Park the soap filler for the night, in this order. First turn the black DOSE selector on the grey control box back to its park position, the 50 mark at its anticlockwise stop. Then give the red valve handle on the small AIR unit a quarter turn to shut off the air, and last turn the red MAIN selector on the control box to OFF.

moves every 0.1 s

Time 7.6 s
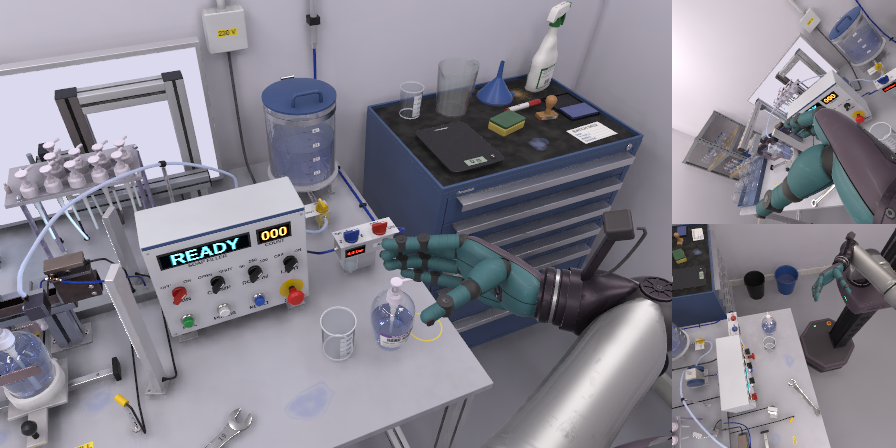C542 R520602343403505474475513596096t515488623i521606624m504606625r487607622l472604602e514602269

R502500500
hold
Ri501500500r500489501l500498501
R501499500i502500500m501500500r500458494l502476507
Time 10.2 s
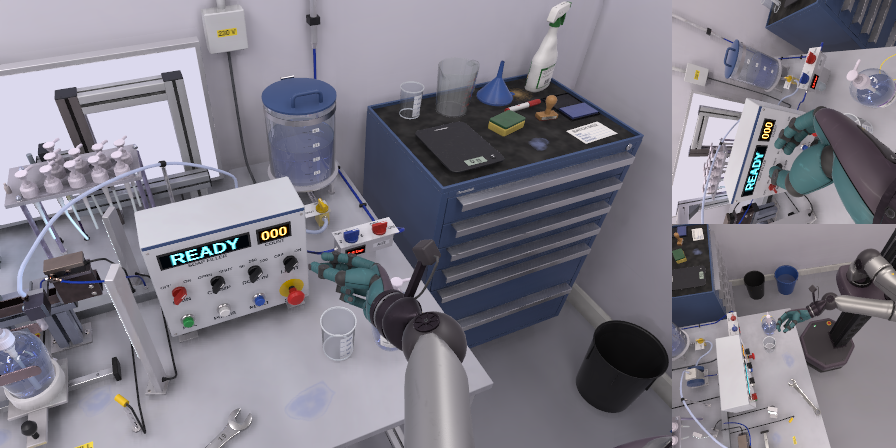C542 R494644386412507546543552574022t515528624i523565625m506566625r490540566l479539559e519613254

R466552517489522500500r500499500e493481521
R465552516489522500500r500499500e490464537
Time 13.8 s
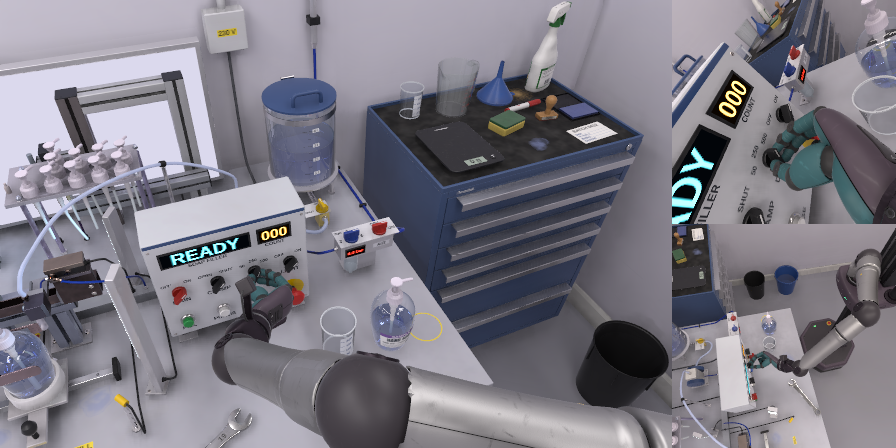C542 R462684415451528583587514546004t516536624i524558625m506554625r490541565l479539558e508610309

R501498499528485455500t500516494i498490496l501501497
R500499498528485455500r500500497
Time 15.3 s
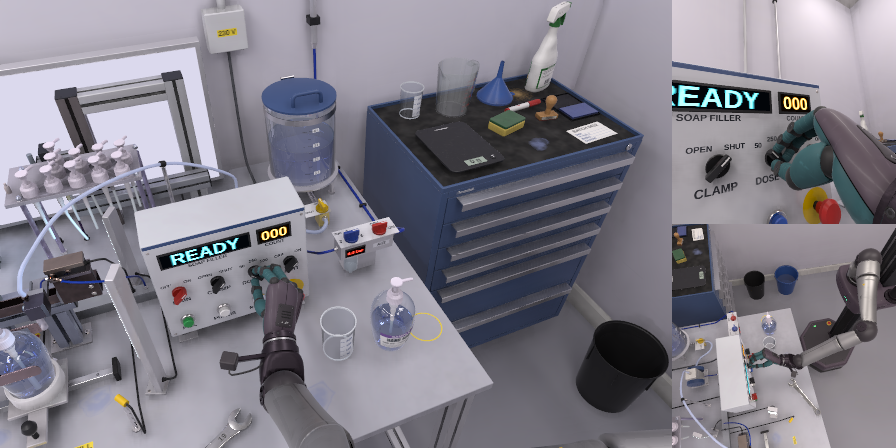C542 R462683415453527584541422548004t516536624i523557625m505554624r490542556l478541551e507638297

R501500499497499505500t499513495i499492497m500494497
R501501498495499509500t499506498i500497499m500497499
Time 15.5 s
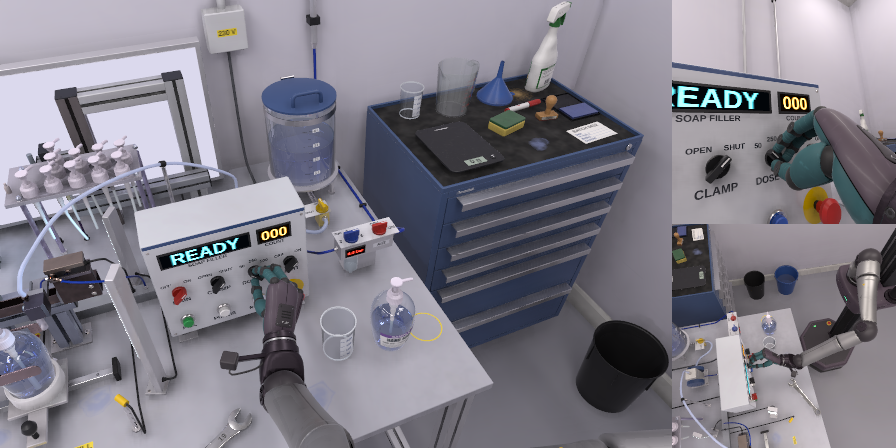C542 R462683415452527583543424549004t516536624i523557625m505554624r490543556l478541551e507638297

R501501498494499511500t500499500i500501500m500501500
R502501496494500511500t500497500i500503500m500502500
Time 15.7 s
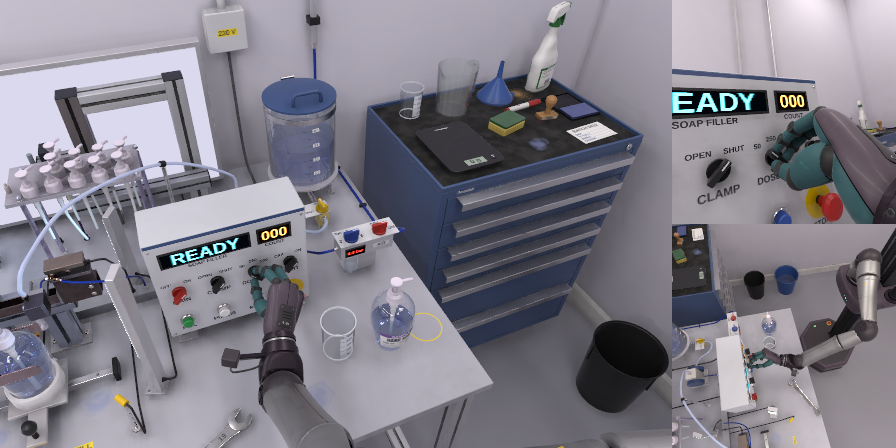C542 R462683415450526582547428551007t515536624i523559626m505556625r490543556l478541551e507637298

R504499491495500505500t500495500i500504500m500504500
R508497486495499499500t500491500i500509500m500510500r500499504l501498502
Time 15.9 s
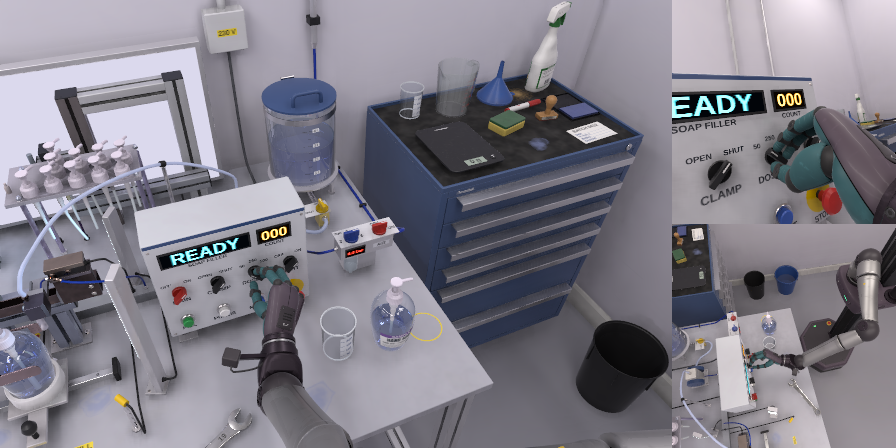C542 R463684414449527582549431553013t515533624i523561625m505560625r490542556l478541551e507636297

R516493481493498490500t500493500m500510499l501498505
R524489480491498484500i500504500m501508500r501497504l500499504e500470467
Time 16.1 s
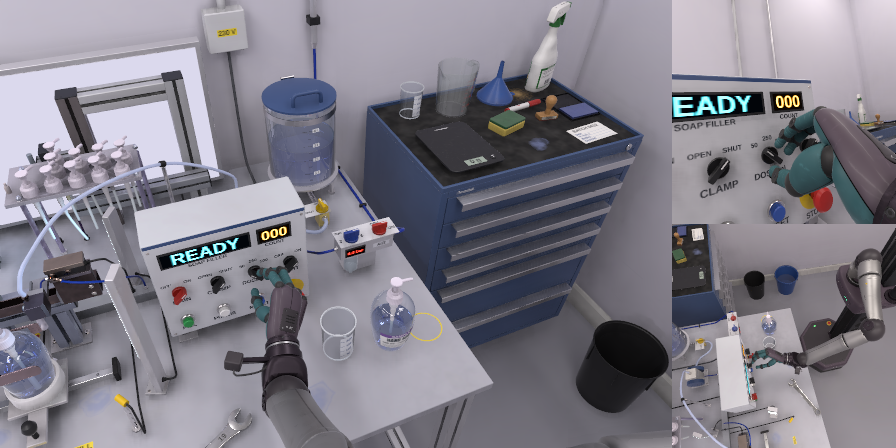C542 R465683410449533580544430557024t515527624i523567626m505567625r490541559l479539554e507632293

R533485487489498480500m501502500r500499505l500500503
R539483497489498479500r500500504
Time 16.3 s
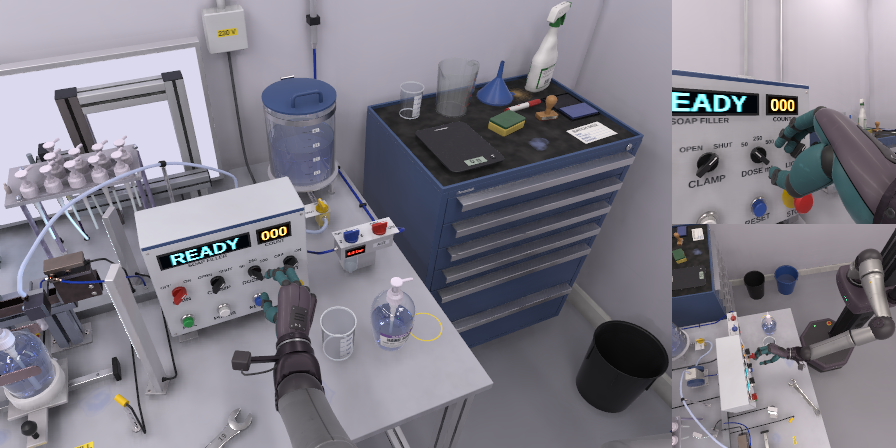C542 R470681408453544576534429562025t515527624i523567626m506568625r490540562l478540556e507626286

R542482510489498479500r500501503l501500502
R541483518489498479500r500500502
